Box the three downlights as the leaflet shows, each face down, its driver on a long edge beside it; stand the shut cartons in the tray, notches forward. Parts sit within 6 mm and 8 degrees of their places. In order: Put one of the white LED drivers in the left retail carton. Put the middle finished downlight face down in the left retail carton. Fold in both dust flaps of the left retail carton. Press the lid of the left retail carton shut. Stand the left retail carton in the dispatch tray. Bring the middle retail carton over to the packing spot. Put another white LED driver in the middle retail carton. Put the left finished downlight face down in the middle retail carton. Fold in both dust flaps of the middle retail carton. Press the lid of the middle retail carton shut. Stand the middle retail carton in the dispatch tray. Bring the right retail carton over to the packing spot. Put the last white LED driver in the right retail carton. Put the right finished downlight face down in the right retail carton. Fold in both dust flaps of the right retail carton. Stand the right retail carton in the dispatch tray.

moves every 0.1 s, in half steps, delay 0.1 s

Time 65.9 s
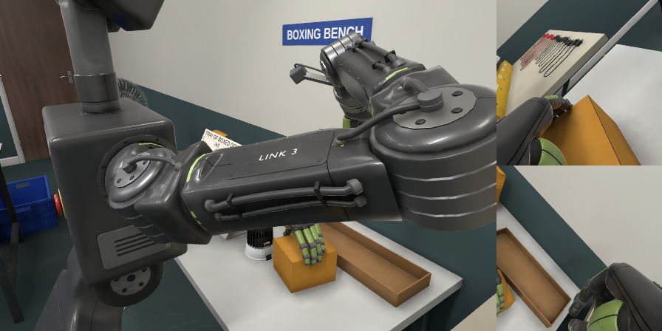C520 R550557405500600500568501573000t511543622i519550621m506544566r490541559l479540554e535521312 L526633438505599487467514593096t515519619i521384617m504385620r488385617l472389598e448593491

Rt507530481i507472482m500500497r500501498l500501498 Lt502475506i499519506m500514503r500507503l500502502
Rt508519490i506485491 Lt502476505i499519507m500514504r500507502l500503502
Rt505501501i501506504m500500497r499501497l500501498 Lm500514503r500507502l500503502
Rt504493506i501513508m500501497l500501498 Lt500478504i500518506r500506502
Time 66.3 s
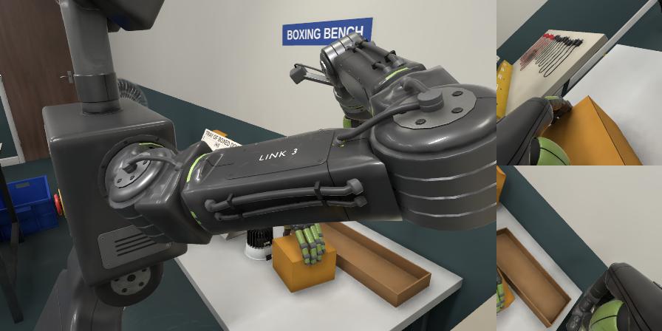C520 R550557405500600500568501573000t509556615i521533612m506545565r490542557l478541552e535521312 L526633438505599487467514593096t516514620i521386618m504389622r488388618l472392600e448593491

Rt503486508i501518509r500501498 L496500501
Rt500482508i500519508m500500498r500501498l500501498 L497498500t498478504
Ri498513505m500499501r500500501l501499501 L497496500
Ri499508503m500498503r500499503l501499503 L497492500
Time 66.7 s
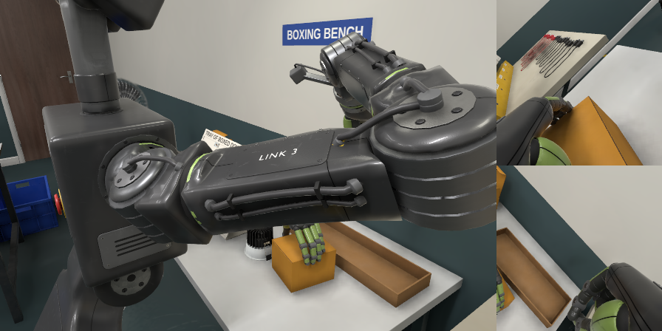C520 R550557405500600499568501573000t511541624i520553622m506546562r490543555l478542550e535521312 L526633438504599486467515593096t517514621i521387619m504390622r487389618l472393600e448593491

Rt502504498i500495498m500498505r500498504l501498504 L497490500t496479504m501512502r501505502
Rt504523488i503478489r500499503 L497488500
Rt507536477i506466478m500500501r500500501l500500501 L497484500
Rt507531481i507472482m500500497r500501498l500501498 L499476501t496479504r500507502
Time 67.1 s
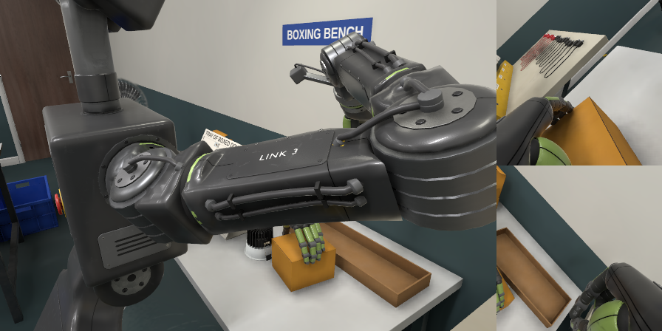C520 R550557405500600500568501573000t508546620i518545619m506544567r490542559l478541554e535521311 L526631438504599487467514593096t516515621i521387619m504390622r488389619l472393600e448592491

Rt508520489i506484490 L499470501
Rt505501501i501506504m500500497r500501497 L499468501
Rt504494505i500513507m500500497r500501498l500501498 L497474500t496480503
Rt503486508i501518509r500501498
